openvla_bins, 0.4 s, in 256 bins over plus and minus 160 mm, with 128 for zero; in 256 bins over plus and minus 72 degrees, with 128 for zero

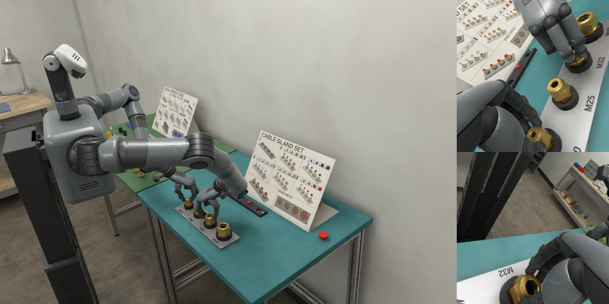R -78 256 1499, 9 89 45, -95 -5 31, 31, tips 16 22 123, 26 69 124, 6 69 124, -13 40 60. L -178 204 1625, 9 88 46, -100 8 4, 18, tips 16 -29 123, 25 -63 125, 6 -63 124, -13 -40 61. Base. Camera 959, -9 -89 -45

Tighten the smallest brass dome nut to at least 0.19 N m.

128 128 129 135 197 163 42 128 128 128 128 127 127 128 128 128 128 128 127 127 128 128 135 198 163 9 128 128 128 128 128 128 128 128 127 128 127 125 128 128 128
